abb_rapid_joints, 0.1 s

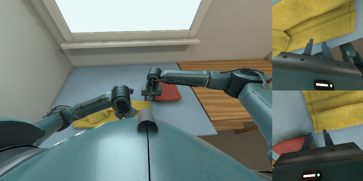R joints 76 22 -99 95 -104 77 71, 428 -49 65, -1 1 -100, -7 100 1, 36. L joints 33 25 -61 127 45 -116 49, 288 80 89, 1 2 -100, -49 -87 -2, 31. Torso joints 444. Base. Head 5 52. Camera 104 7 565, 61 5 -79, 9 -100 0
T_ROB_R: MoveAbsJ [75.6,22.2,-98.5,94.6,-104.3,77.0,70.9], vmax, fine, tool0;
T_ROB_R: g_MoveTo 35.6;
T_ROB_L: MoveAbsJ [33.3,25.4,-61.2,127.5,45.3,-115.7,48.9], vmax, fine, tool0;
T_ROB_L: g_MoveTo 30.7;
Set_torso [443.9];
Set_base [0.0,0.0,0.0];
Set_head [5.1,51.9];

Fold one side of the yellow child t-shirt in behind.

T_ROB_R: MoveAbsJ [75.4,22.2,-98.7,94.5,-104.5,76.9,71.0], vmax, fine, tool0;
T_ROB_L: MoveAbsJ [35.6,20.1,-65.4,123.1,44.4,-114.4,59.8], vmax, fine, tool0;
T_ROB_L: g_MoveTo 33.7;
Set_base [-0.1,0.1,0.0];
